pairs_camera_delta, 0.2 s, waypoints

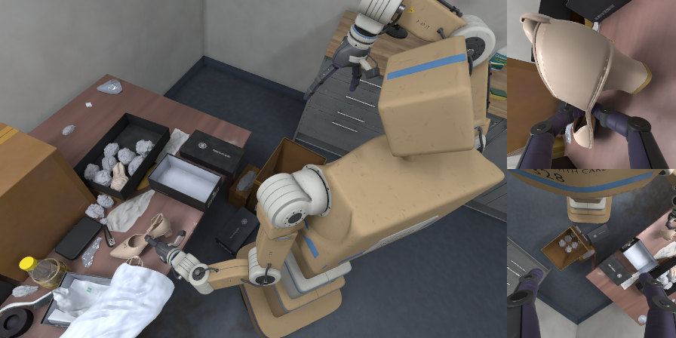R 208 -209 708, -16 49 86, -92 25 -31, 126, tips 0 -74 146, 0 74 147. L -385 264 1000, -75 -23 62, 47 48 74, 0, tips 0 5 143, 0 -12 144. Camera 1082, 13 -56 -81

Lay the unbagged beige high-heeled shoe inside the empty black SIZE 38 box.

R: position x=+0 y=+0 z=+1 | L: position x=+31 y=-82 z=-48 rotation rx=-15.7 ry=+1.5 rz=+8.7 grip=-1 thumb thumb_x=+0 thumb_y=-17 thumb_z=-8 index index_x=+0 index_y=+28 index_z=-16
